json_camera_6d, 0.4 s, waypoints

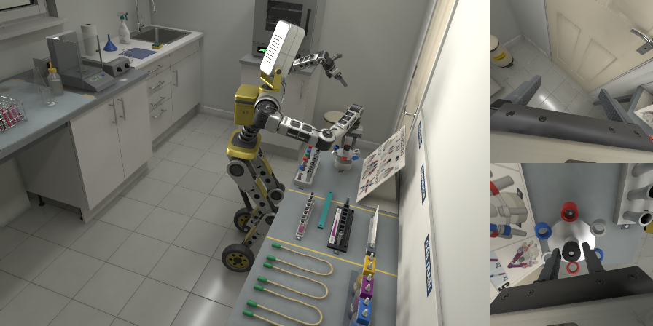R 547 -89 1986, -5 84 55, -98 -14 12, 42. L 592 -503 2283, 65 55 52, 19 54 -82, 110. Base. Camera 1886, 6 -84 -55
{"right": {"position": [0.547, -0.089, 1.986], "rotation": [-0.178, 0.530, -0.829, -0.982, -0.142, 0.120], "gripper": 0.042}, "left": {"position": [0.592, -0.503, 2.283], "rotation": [0.733, -0.633, -0.249, 0.193, 0.544, -0.817], "gripper": 0.110}, "base": [0.000, 0.000, 0.000]}

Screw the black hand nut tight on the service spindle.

{"right": {"position": [0.547, -0.089, 1.986], "rotation": [0.627, 0.456, -0.632, -0.777, 0.308, -0.548], "gripper": 0.042}, "left": {"position": [0.592, -0.503, 2.283], "rotation": [0.735, -0.632, -0.246, 0.194, 0.544, -0.816], "gripper": 0.110}, "base": [0.000, 0.000, -0.001]}
